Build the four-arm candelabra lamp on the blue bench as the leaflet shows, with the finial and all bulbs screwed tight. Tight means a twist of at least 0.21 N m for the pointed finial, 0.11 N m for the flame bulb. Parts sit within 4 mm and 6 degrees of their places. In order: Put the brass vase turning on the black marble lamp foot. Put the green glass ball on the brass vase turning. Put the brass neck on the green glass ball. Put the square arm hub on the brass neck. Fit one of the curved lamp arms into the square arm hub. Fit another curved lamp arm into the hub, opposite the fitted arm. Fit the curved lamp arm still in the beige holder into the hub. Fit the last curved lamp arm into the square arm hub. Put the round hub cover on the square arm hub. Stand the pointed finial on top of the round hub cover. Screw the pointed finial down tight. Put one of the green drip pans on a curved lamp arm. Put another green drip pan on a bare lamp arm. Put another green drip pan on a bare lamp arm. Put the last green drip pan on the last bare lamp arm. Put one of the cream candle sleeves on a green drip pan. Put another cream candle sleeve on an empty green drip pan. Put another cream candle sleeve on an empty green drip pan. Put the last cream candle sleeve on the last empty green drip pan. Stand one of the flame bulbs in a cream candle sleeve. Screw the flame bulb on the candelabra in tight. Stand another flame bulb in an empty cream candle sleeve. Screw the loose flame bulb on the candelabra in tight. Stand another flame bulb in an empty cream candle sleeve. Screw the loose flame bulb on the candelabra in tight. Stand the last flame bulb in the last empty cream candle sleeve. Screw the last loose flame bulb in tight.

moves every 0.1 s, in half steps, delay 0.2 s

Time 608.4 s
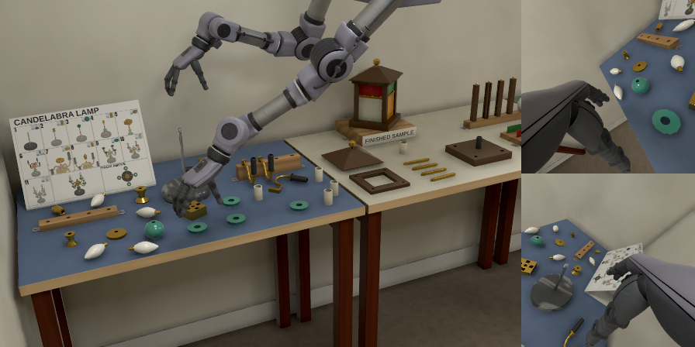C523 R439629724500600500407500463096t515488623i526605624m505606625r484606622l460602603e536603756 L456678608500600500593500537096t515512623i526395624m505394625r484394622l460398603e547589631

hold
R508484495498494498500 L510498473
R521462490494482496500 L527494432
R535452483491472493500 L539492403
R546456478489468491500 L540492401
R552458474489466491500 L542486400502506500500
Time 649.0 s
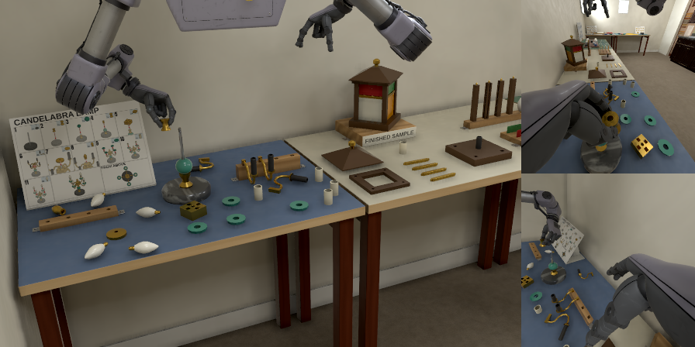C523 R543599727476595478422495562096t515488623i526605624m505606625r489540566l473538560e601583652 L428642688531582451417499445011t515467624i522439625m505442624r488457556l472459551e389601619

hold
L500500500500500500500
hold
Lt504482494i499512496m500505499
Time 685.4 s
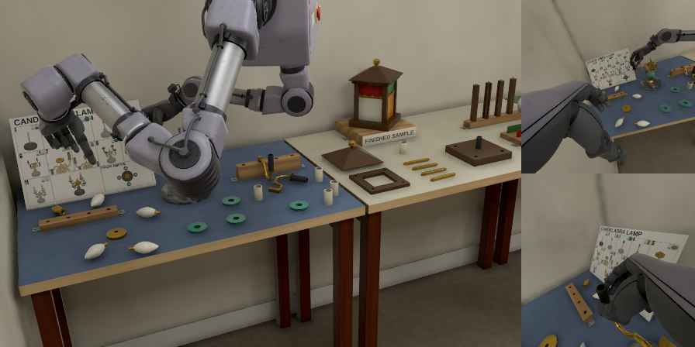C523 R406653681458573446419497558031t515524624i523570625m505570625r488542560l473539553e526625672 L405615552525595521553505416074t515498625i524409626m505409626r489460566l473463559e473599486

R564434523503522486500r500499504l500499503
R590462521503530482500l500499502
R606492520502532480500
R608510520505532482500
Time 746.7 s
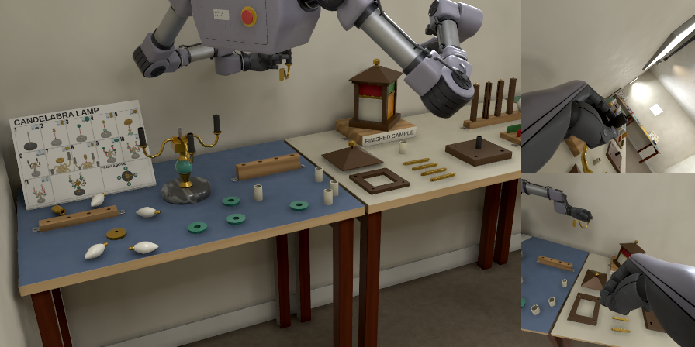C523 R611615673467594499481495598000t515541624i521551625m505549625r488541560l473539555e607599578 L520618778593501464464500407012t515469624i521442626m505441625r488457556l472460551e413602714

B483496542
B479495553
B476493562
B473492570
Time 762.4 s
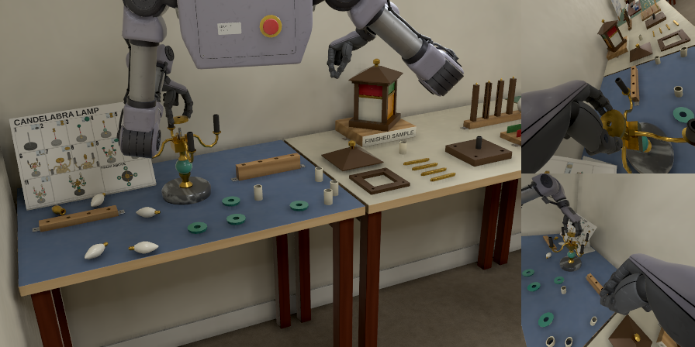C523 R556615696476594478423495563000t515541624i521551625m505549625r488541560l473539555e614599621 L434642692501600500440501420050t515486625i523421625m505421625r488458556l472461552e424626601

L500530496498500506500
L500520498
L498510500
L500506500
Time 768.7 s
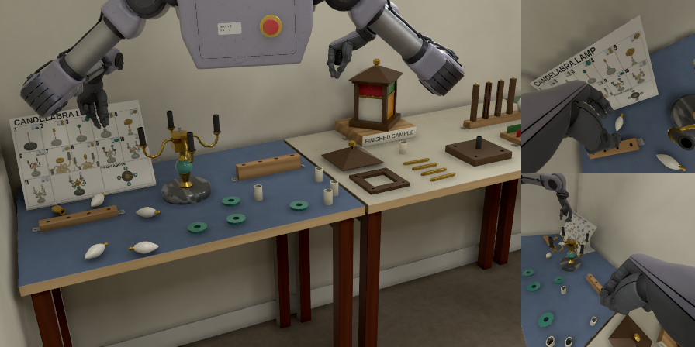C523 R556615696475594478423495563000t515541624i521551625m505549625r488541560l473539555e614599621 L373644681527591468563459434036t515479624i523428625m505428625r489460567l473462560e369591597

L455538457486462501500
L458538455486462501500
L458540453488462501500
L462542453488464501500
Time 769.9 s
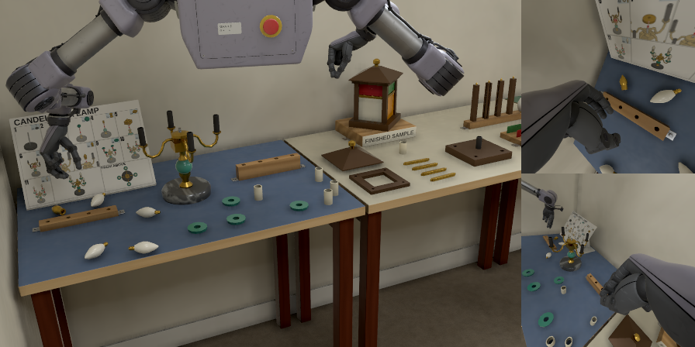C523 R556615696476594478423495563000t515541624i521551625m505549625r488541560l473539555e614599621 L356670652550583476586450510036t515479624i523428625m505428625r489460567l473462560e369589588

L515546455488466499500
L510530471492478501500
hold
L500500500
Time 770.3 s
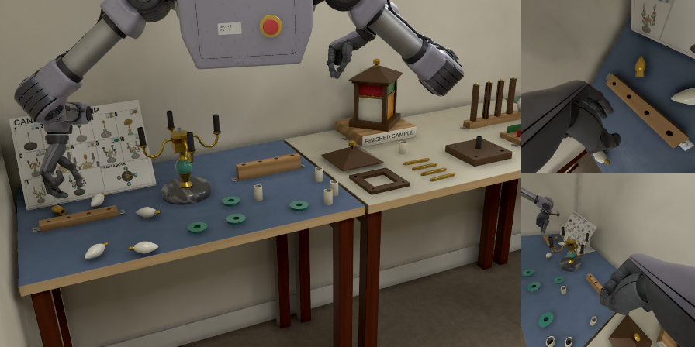C523 R556615696476594478423495563000t515541624i521551625m505549625r488541560l473539555e614599621 L358680643556581483581452534036t515479624i523428625m505428625r489460567l473462560e374594586

hold
B501500500
B509499500
B522498499
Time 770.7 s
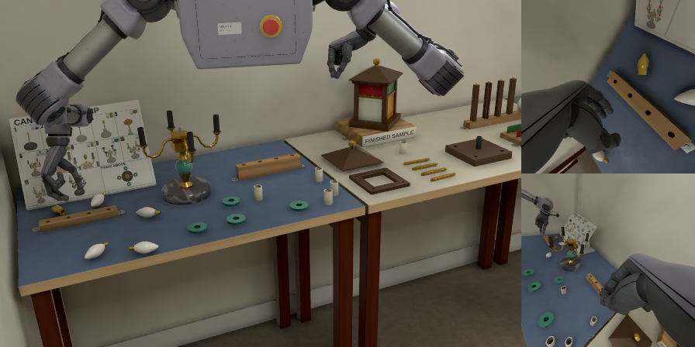C523 R556615696476594478423495563000t515541624i521551625m505549625r488541560l473539555e614599621 L358680643556581483581452534036t515479624i523428625m505428625r489460567l473462560e374595586

B538496499
B550495498
B557494498
B558494498
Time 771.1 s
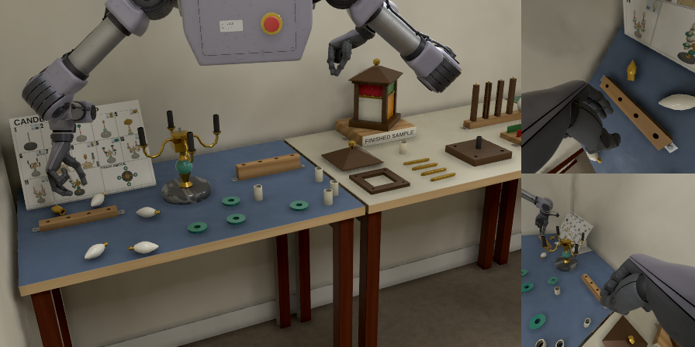C523 R557615709475594478423495564000t515541624i521551625m505549625r488541560l473539555e615599634 L359680657556581483581452534036t515479624i523428625m505428625r489460567l473462560e375594600

B551495499
B541496499
B526497499
B511499500
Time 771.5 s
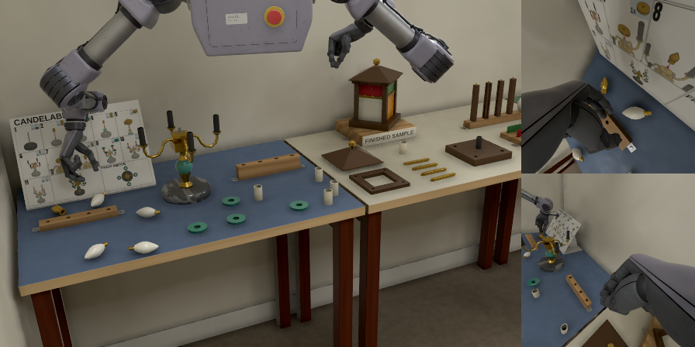C523 R559615731475594478423495564000t515541624i521551625m505549625r488541560l473539555e616599655 L361680680555581482581452533036t515479624i523428625m505428625r489460567l473462560e376595623

hold
hold
hold
hold
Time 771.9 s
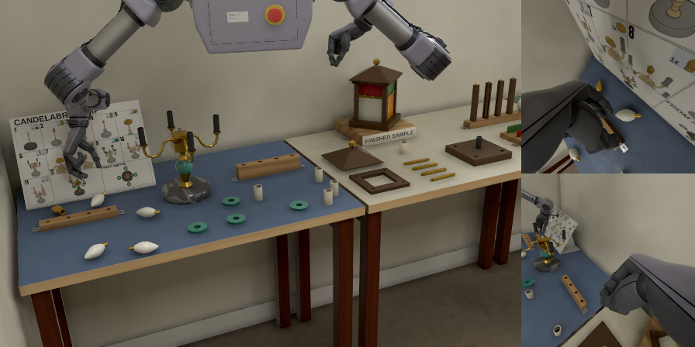C523 R559615733475594478423495564000t515541624i521551625m505549625r488541560l473539555e616599658 L361680682555581482581452533036t515479624i523428625m505428625r489460567l473462560e376595625

hold
L477504486497486508500
L454510471495472516500
L441510464493468519500
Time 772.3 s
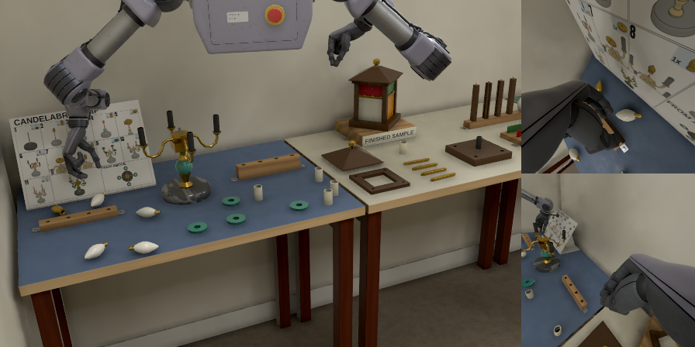C523 R560615734475594478423495564000t515541624i521551625m505549625r488541560l473539555e616599658 L360680681554582483581454536036t515479624i523428625m505428625r489460567l473462560e376594625

L439508467494466521500
L439506469494466521500
L441508464494468521500
L443512466493468519500
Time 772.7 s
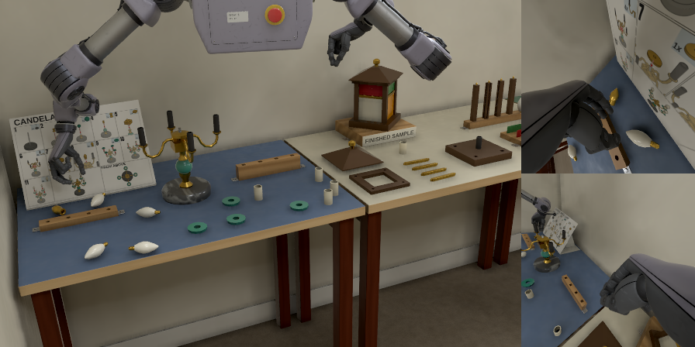C523 R559615734475594478423495564000t515541624i521551625m505549625r488541560l473539555e617599658 L347682674545589492575467558036t515479624i523428625m505428625r489460567l473462560e374592625

L445516468492466521500
L454528471492466521500
L466534477493470519500
L483526487495482512500
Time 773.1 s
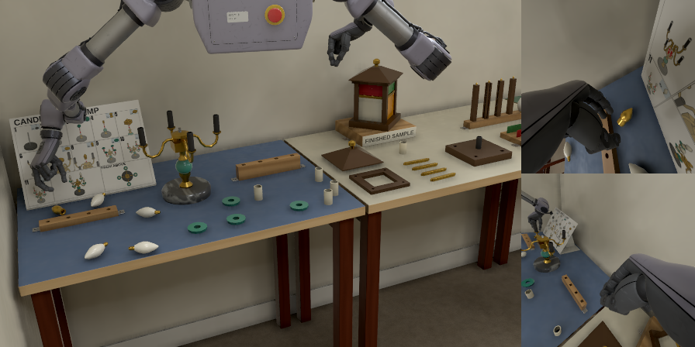C523 R559615734475594478423495564000t515541624i521551625m505549625r488541560l473539555e616599658 L335686668534594497562480576036t515479624i523428625m505428625r489460567l473462560e376596628

hold
L500502500
hold
hold
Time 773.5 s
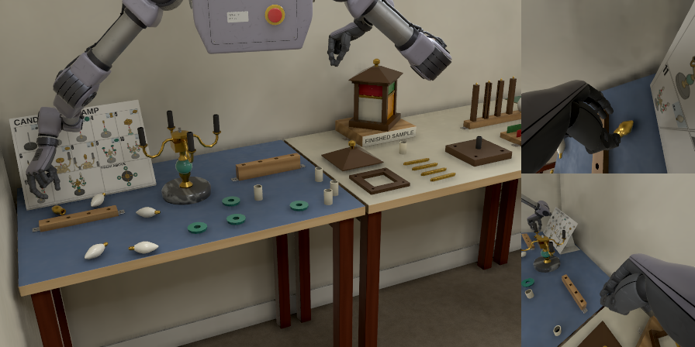C523 R559615734475594478423495564000t515541624i521551625m505549625r488541560l473539555e616599658 L332689666529596497557485581036t515479624i523428625m505428625r489460567l473462560e379599631

hold
L504532498502498500500
L508564495502496500500
L514570499
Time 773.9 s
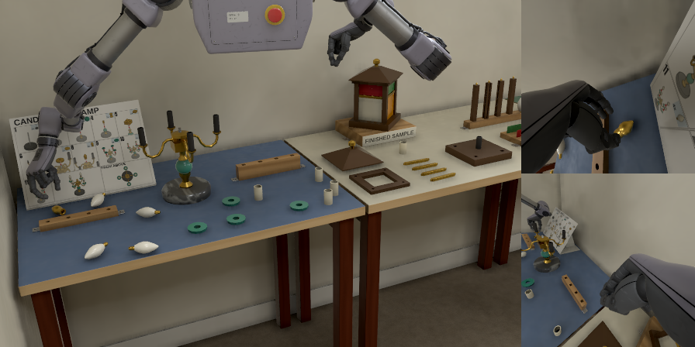C523 R559615734475594478423495564000t515541624i521551625m505549625r488541560l473539555e616599658 L332691666529596497556485581036t515479624i523428625m505428625r489460567l473462560e381601632

L508550501
L504532500
L504520500
hold
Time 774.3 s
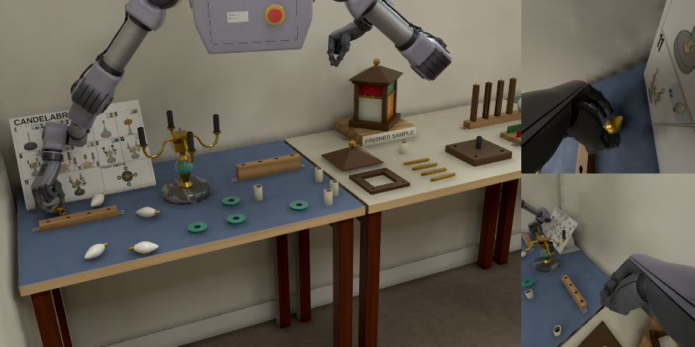C523 R559615734475594478423495564000t515541624i521551625m505549625r488541560l473539555e616599658 L334703666530596498555484582036t515479624i523428625m505428625r489460567l473462560e388608641

L500504500
hold
hold
Lt500498500i500500501m500501500
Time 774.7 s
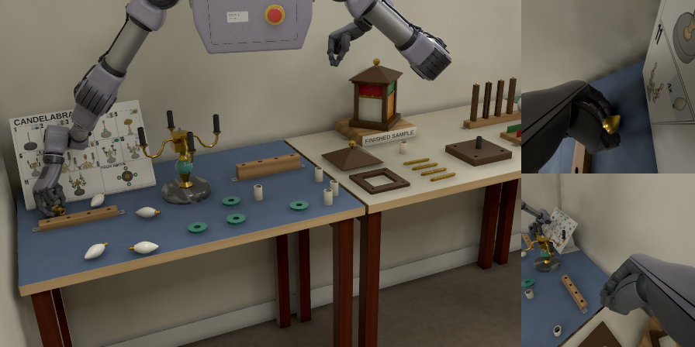C523 R559615734475594478423495564000t515541624i521551625m505549625r488541560l473539555e616599658 L335704665529596498555485582036t515479624i523429625m505428625r489460567l473462560e388609642

Lt500495500i500503500m500505500
L502502502i500504500
Lt500496500i500505500m500505500
Lt500496500m500505500
Lt500496500i500504500m500505500
Lt500501500i500505500m500499500
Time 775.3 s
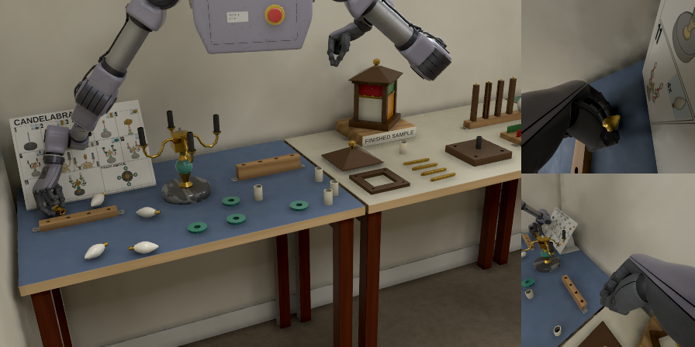C523 R559615734475594478423495564000t515541624i521551625m505549625r488541560l473539555e616599658 L335704666529596498555485582026t515474624i522433625m505433625r489460567l473462560e389609642

Lt500499500i500501500m500501500
Lt501489497i500503499m500505498r500500498l500500498
Lt502478493i499507497m500510496r500500497
Lt502477493i499510497m500511496l500500497
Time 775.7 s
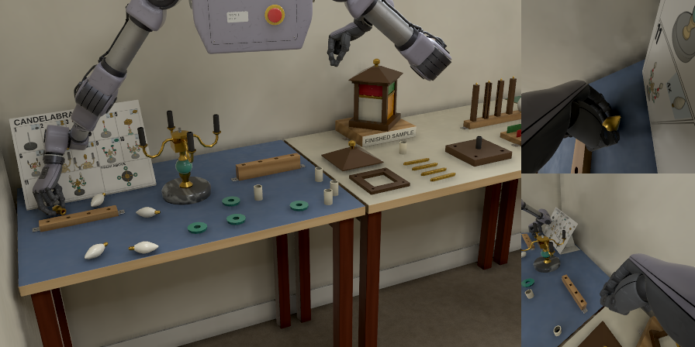C523 R559615734475594478423495564000t515541624i521551625m505549625r488541560l473539555e616599658 L335704666529596498555485582025t515475625i522435625m505434626r489460567l473462560e389609642

Lr500500497
Lt501483496i499508498m500509497r500500497l500500498
Ll500500498
Lr500500497l500500498
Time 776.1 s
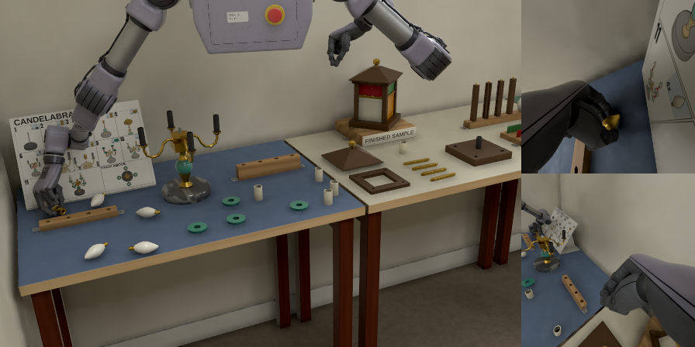C523 R559615734475594478423495564000t515541624i521551625m505549625r488541560l473539555e616599658 L335704666529596498555485582022t515471624i522435625m505435625r489460563l473462557e389609642

Lt502483495l500500498
hold
L500500498r500499497l500499498
hold
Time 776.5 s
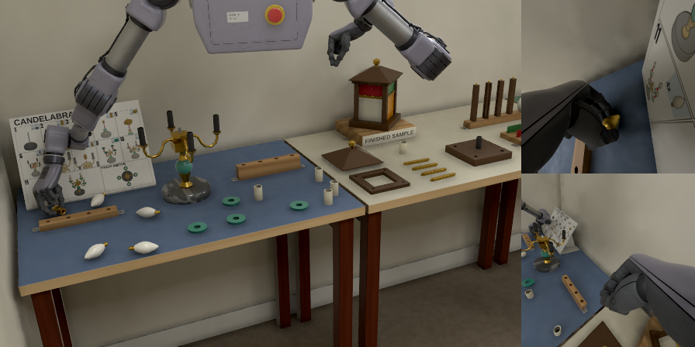C523 R559615734475594478423495564000t515541624i521551625m505549625r488541560l473539555e616599658 L335704666529596498555485582022t515472624i522435625m505435625r489460559l473462554e389609642

L498502498
Lr500499499l500499498
L500500498t502482494i499509498m500510496
Lt502479493i499510497m500511495r500499499
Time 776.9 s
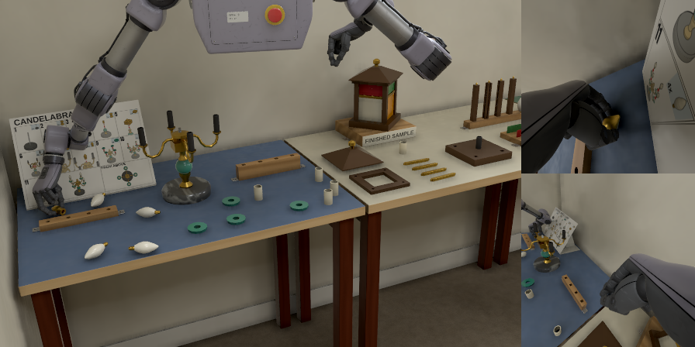C523 R559615734475594478423495564000t515541624i521551625m505549625r488541560l473539555e616599658 L334704666529596498555485582022t515472624i522435625m505435625r488459557l473461552e388609642

L500484500502502500500t502480493r500499499l500499499
L500452504506504500500t501483495i499508498m500509497
L507430513512512499500t502482494m500510496
L522432530520520496500t502479493i499510497m500511496
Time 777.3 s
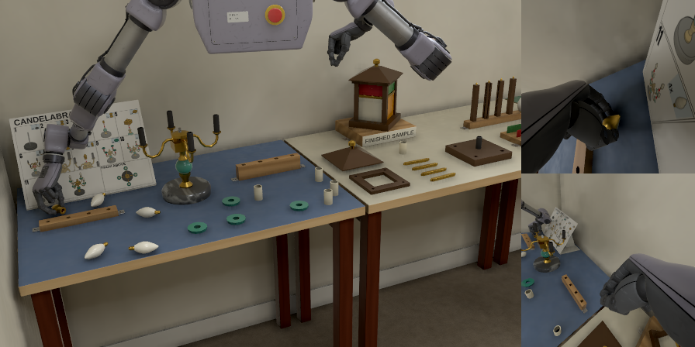C523 R560615734475594478423495564000t515541624i521551625m505549625r488541560l473539555e617599658 L335700666529596500556483581022t515472624i522435625m505435625r488457556l472460551e385606636

L540444549526524494500t502477492i499511496m500512495
L547454559528524494500t502476492i499512496m500513495
L549458562530526494500
L549462564530526496500
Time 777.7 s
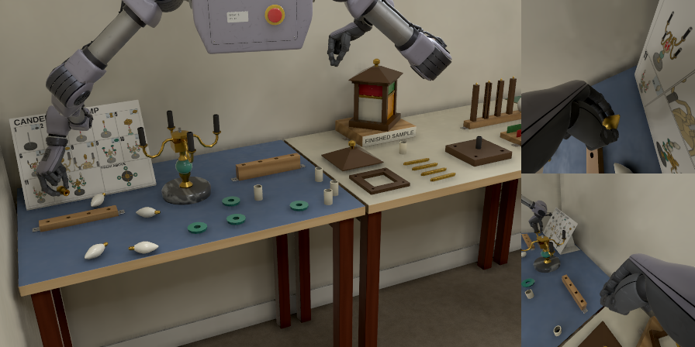C523 R559615734475594478423495564000t515541624i521551625m505549625r488541560l473539555e617599658 L341688675531595510568470567021t515471624i522435625m505435625r488457556l472460551e376593622

L549464564530526496500
L549464568530526494500
L547464565528524494500
L547462565530526496500
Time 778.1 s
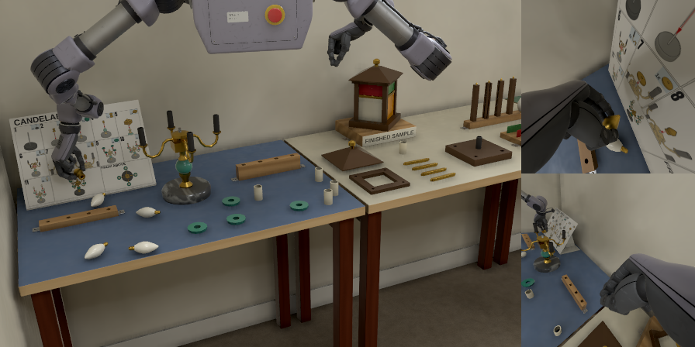C523 R559615734475594478423495564000t515541624i521551625m505549625r488541560l473539555e616599658 L352680689537590523578457546021t515471624i522435625m505435625r488457556l472460551e371584619

L536470549524520496500
L518486525512510497500
L505496508
hold
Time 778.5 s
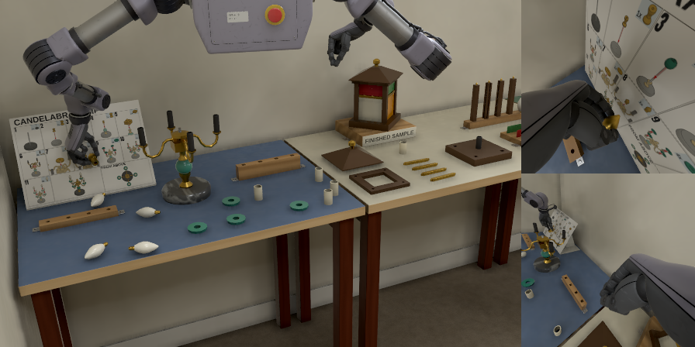C523 R559615734475594478423495564000t515541624i521551625m505549625r488541560l473539555e616599658 L359674699542585531581449528021t515471624i522435625m505435625r488457556l472460551e368579619

hold
hold
B499500501
B497495506
B495487515
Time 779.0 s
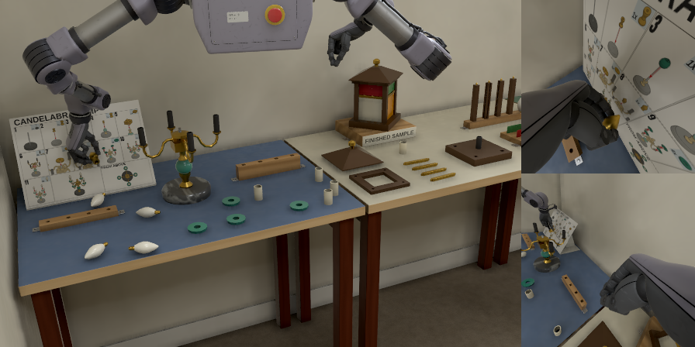C523 R559615734475594478423495564000t515541624i521551625m505549625r488541560l473539555e616599658 L359674699543585532581449528021t515471624i522435625m505435625r488457556l472460551e368579619

B491476527
B487466539
B484457549
B482449559
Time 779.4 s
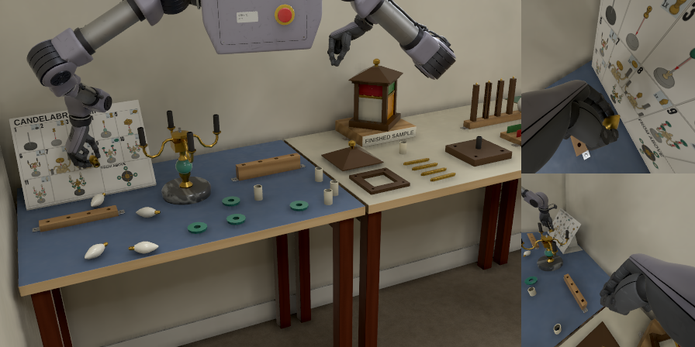C523 R561615735477594476419495558000t515541624i521551625m505549625r488541560l473539555e623599663 L363674686540585534579449533021t515471624i522435625m505435625r488457556l472460551e378579607

B481443564
B479439569
B478436573
B478435575
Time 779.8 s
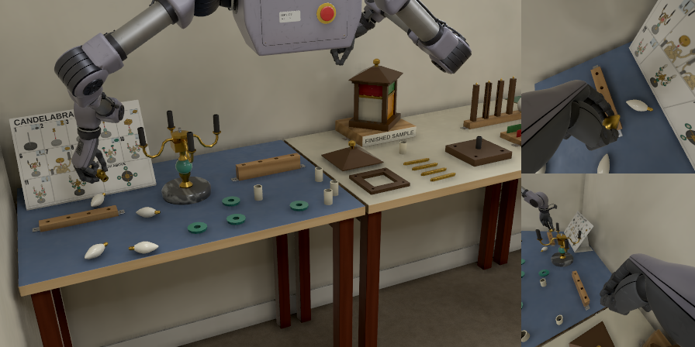C523 R565615738482594472410495542000t515541624i521551625m505549625r488541560l473539555e639599679 L380674654533585541572449547021t515471624i522435625m505435625r488457556l472460551e409579578

B478433576
B478436573
B479439570
B481446562
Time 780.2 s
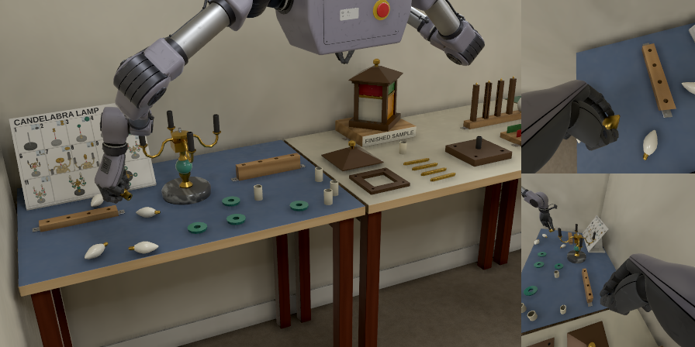C523 R569615742488594469402495521000t515541624i521551625m505549625r488541560l473539555e654599701 L406674620523585548560449562021t515471624i522435625m505435625r488457556l472460551e451579553

B483452555
Rt501504499 B486459547
B489469537
Rt500503499 B492478526
